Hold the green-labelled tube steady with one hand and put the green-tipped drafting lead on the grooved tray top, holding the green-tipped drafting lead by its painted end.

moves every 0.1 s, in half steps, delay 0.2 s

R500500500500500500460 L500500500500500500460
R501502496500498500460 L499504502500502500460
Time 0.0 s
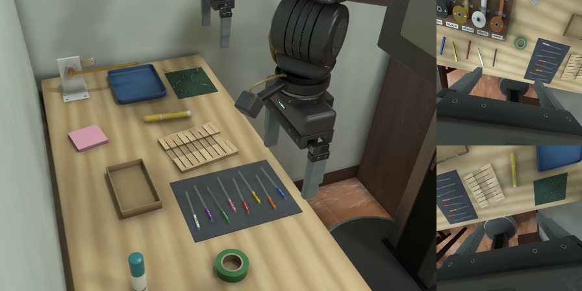C539 R500621500500600500464500593110e523545556 L527614378500600500464500593110e587541364

R502506488500492500460e500494487 L498508506500508500460
R499514476500484500460e502488473 L492518512500516503460e499496504
R498520462501476498460e501486459 L487528518502524504460
R499526452503470500467e500484445 L486536522502530504460
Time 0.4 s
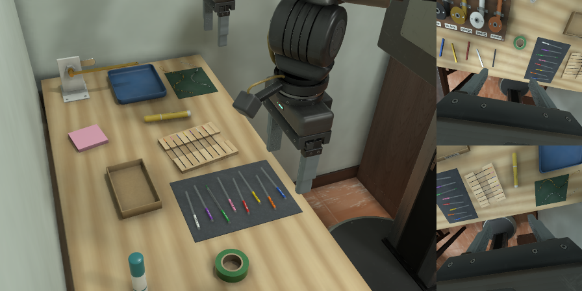C539 R500622498500600500461500592070e523545555 L527616379500600500468500595080e587542364

R498530446503466500500e500484438 L484542525503534505472
R498532443501464498500e499494436 L481544529503536505500
R499532442500462500500 L481544529502538507500
R499532442500462500500 L481542531502538507500
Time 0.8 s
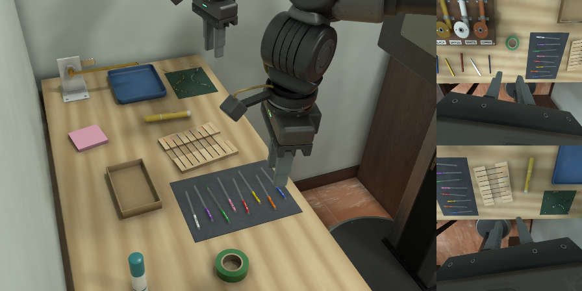C539 R499627488501600502442499581030e523542544 L524623383497600502489498599030e585544364

R497532445500464500500 L483540530503536505500
R498532443501464498500 L483542530502536504500
R498532443503462500500 L481544529502536507500
R499532442502462501500 L481544529502536507500
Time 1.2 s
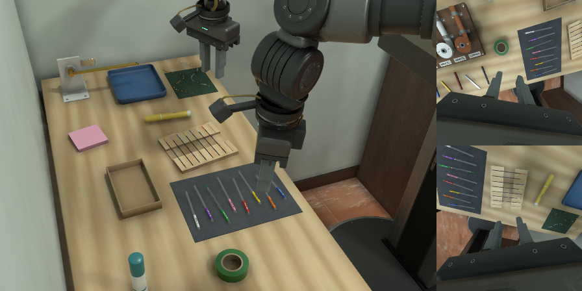C539 R499634477501600503422499563030e521544531 L520632390494600505516496599030e582549365

R499532442502464501500 L484542528503536505500
R498532443500464500500 L484542528503536505500
R498532443500462500500 L483542530502536507500
R498532443501462498500e516518432 L483544530500536506500
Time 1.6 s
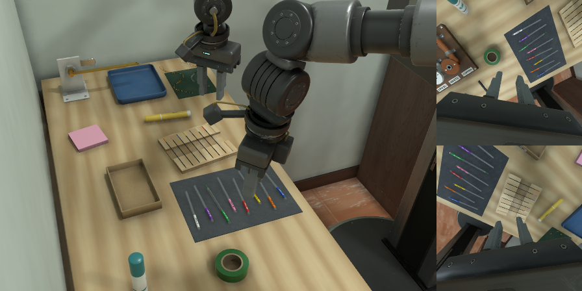C539 R498641465500600505408498540030e522549517 L516641396492599509542496591030e578554367

R498532443503464500500 L483542530502536504500
R497532442502464501500 L484542528503538505500
R498532443502462501500e515542439 L483542530502538507500
R498532443500462500500e515546442 L484546528502536507500
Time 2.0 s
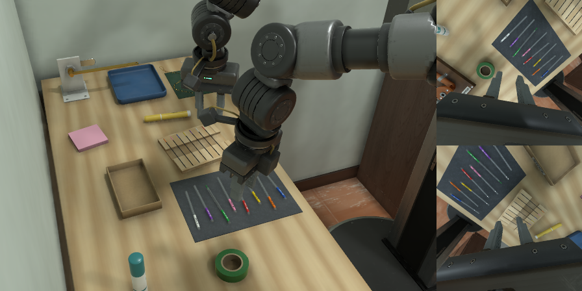C539 R498648453500600506401499514030e524553503 L513650402491599512564496577030e574559370

R498534443501464498500e519556437 L482550527503534505500
R497536451502464501500e519554443 L486554522503534505500
R499542457502464501500e520554449 L490558518500532506500
R498550472502466501500e514550465 L496552515500526506500
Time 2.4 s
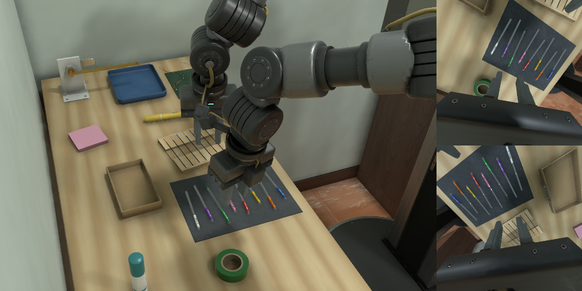C539 R497654441499600506401500487030e528562489 L509660408491598517582498557030e570566374

R499556486501468498500e507552477 L498538512500518503500
R497550497501474498500e498544490 L498522506502510501500
R497534500500482500500
R499520502
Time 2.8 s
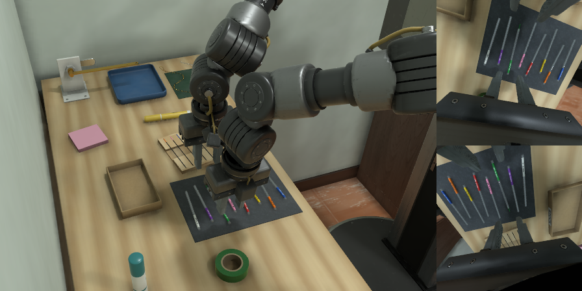C539 R497665436498600507407500464030e531574481 L508670410491598519590500543030e567573377

R502508501
hold
R500498500500498500500
hold
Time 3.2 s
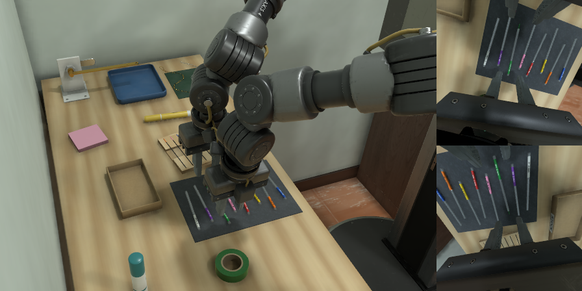C539 R496669436497600507409500458030e531577481 L508671410491598519591500542030e567573377

hold
R500500500 L502502501500500500482
L499510504
L496522507
L495534509
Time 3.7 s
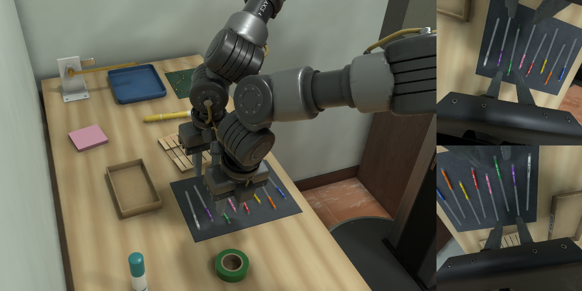C539 R496669436497600507409500457030e531577481 L508671410491598519591500542030e567573377

L496540507499498502500
L498534506
L499522504
L497510503
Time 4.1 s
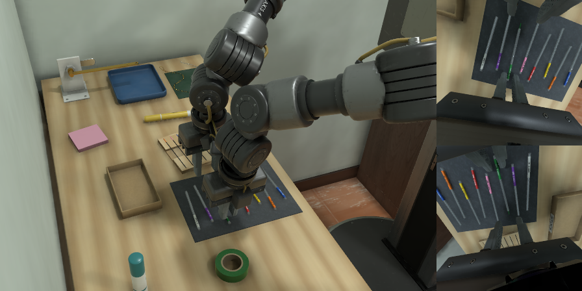C539 R496669436497600507409500457030e531577481 L507677412491598519591500542012e566578379

hold
hold
hold
L500500500500500500497
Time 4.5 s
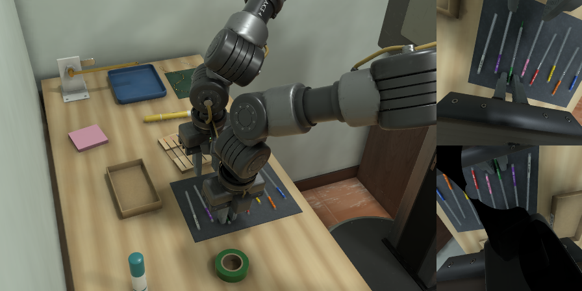C539 R496669436497600507409500457030e531577481 L507680413491598518590501543012e565581380

hold
L500500500500500500497
L500500500500500500497
hold
hold
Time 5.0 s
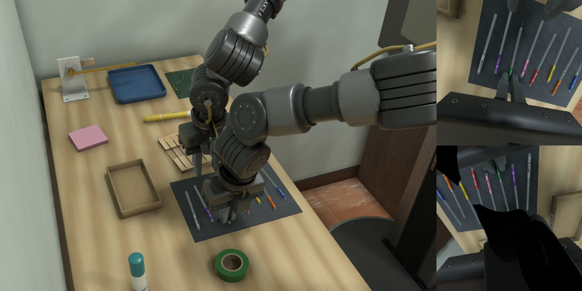C539 R496669436497600507409500457030e531577481 L507680413491598518590500543004e565581380

hold
L500500500502500501497
L500500500504500501500
L500500500506500502500
L500498500506500502506
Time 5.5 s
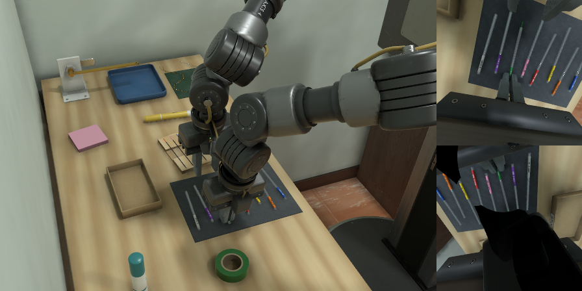C539 R496669436497600507409500458030e531577481 L507680413490598519590501543004e565581380

L500498500506500502500
L500498500506500502500
L500500500505500504500
L500498500503500503500
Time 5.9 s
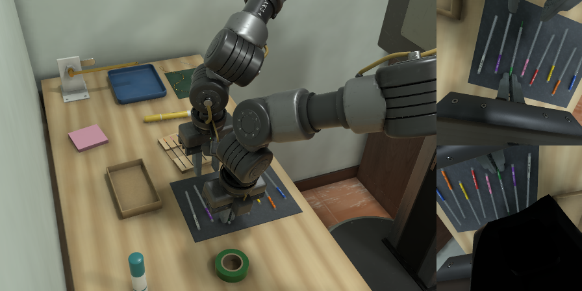C539 R496669436497600507409500457030e531577481 L507680412489597523590500543004e566581377

hold
hold
hold
hold
hold
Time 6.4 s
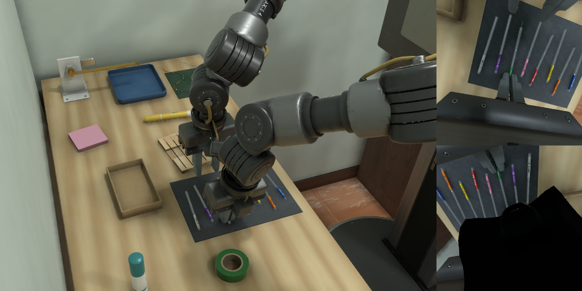C539 R496669436497600507409500457030e531577481 L507680412488596525590500543004e567582375

R499514502500500500479
R499528504e496528502
R499538504e497538500
R498538506
R497532503
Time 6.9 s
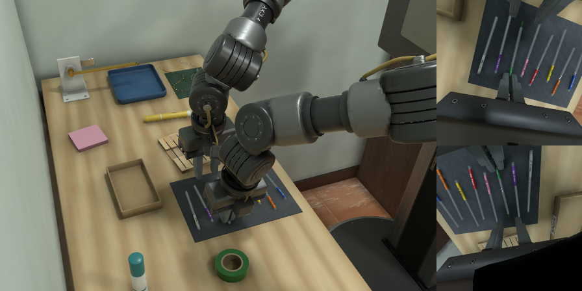C539 R496672437497600507409500458019e530580481 L507680412488596525590500543004e567582375

R499520502
hold
R500502500499502502500
hold
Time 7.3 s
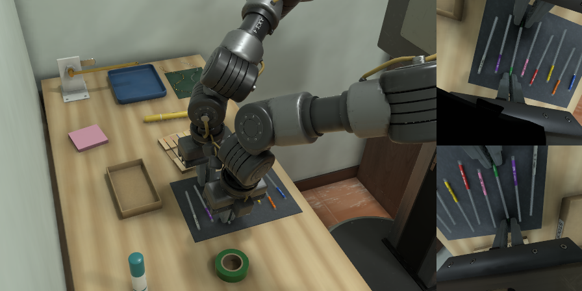C539 R496678437497600507409500458008e530586480 L507680412488596525590500543004e567582375

hold
R500500500500500500497
hold
hold
hold
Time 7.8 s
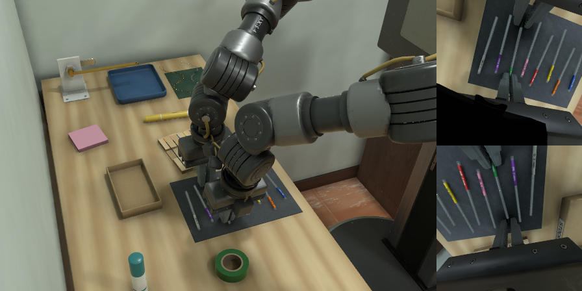C539 R495678437497600507409500458008e530586481 L507680412488596525590500543004e567582375

R502498501502500501497
hold
hold
R500500500
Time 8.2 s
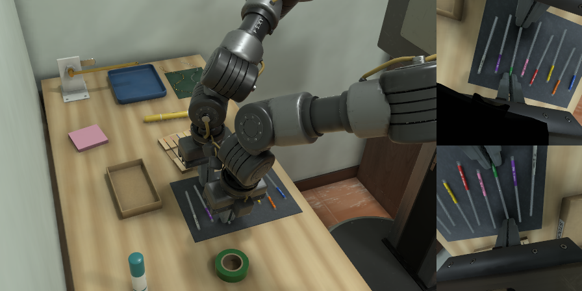C539 R496678437496600507409500458001e530586481 L507680413488596525590500543004e567582375

hold
R499500502
R494498513
R487498528
R478496547
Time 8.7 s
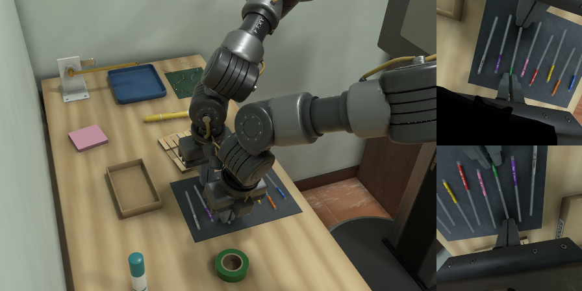C539 R495678437496600507409500458001e530586480 L507680412488596525590500543004e567582375

R474496559
R470494564
R469494565
R470492564
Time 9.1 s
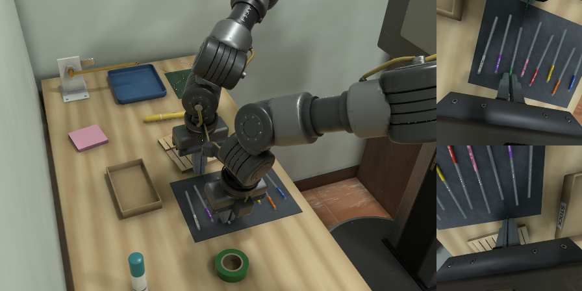C539 R491677447496600507409499458001e525583489 L507680413488596525590500543004e567582375

R471494565
R473492569500498497500e477480559
R482492574
R512484581497494497500
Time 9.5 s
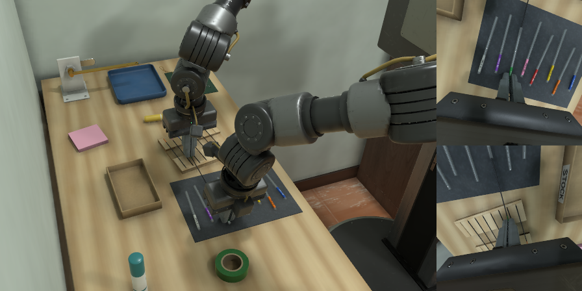C539 R485676461496600507409499458001e519581501 L507680412488596525590500543004e567582375

R547480584494490498500
R562480581493488496500
R562488576494490495500
R546498554e497484568
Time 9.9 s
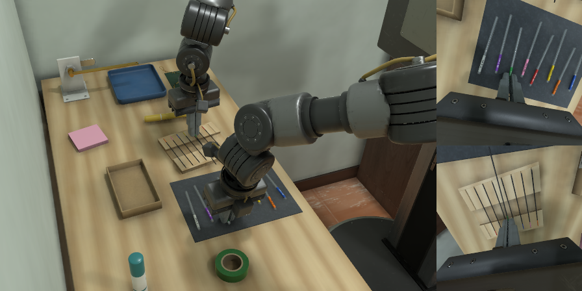C539 R489673477497600504412500453001e514574520 L507680412488596525590500543004e567582375

R530506536500498497500e499492541
R516506516501498498500
hold
hold
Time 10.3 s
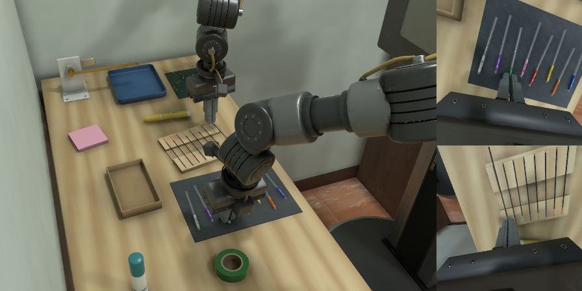C539 R498673488499600502413500450001e513571536 L507679412488596525590500543004e567582375

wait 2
R496506507
R491514516
R490520521499500502500
R489522519
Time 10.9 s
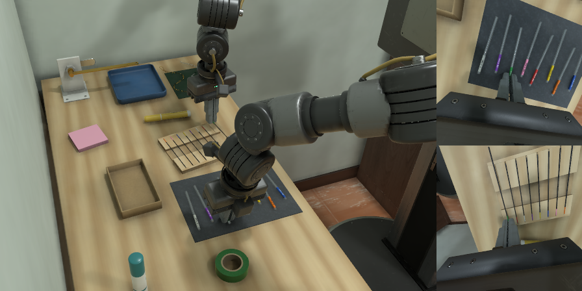C539 R498673488499600502414500450001e513572537 L507680412488596525590500543004e567582375

R494520513
R498514506
R500506500
hold
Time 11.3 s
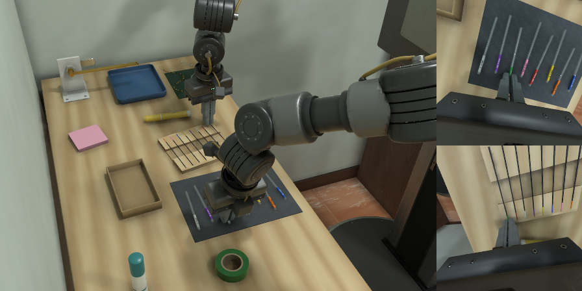C539 R496678492499600501414500450001e512575540 L507680413488596525590500543004e567582375

hold
R500500500500500500510
R500500500500500500508
hold
hold
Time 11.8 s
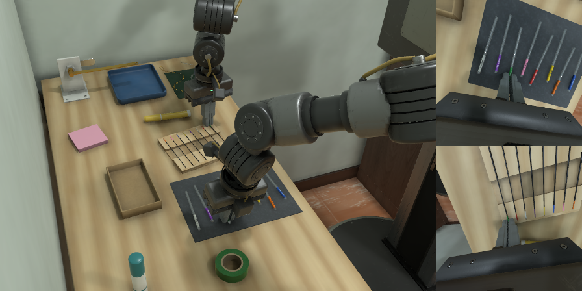C539 R496678492499600501414500450001e512575540 L507680412488596525590500543004e567582375

hold
hold
hold
R500490500
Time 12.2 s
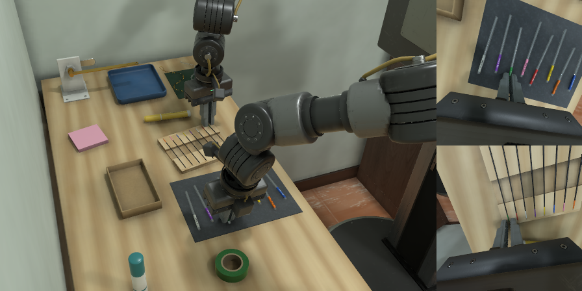C539 R496678492499600502414500450007e512575540 L507680412488596525590500543004e567582375

R500476500
R501452498
R503434500500500500533 L502500501498500499500
R501424498 L502500501496500499500
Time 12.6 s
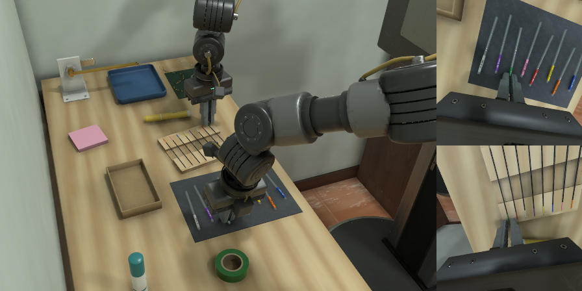C539 R496676492499600501414500450007e512574541 L507680412488596525590500543004e567582375

R500428500e512446508 L500500500494500498500
R499444502 L500502500493500496500
R502466501 L500502500493500496500
R500484500 L500502500494500498500
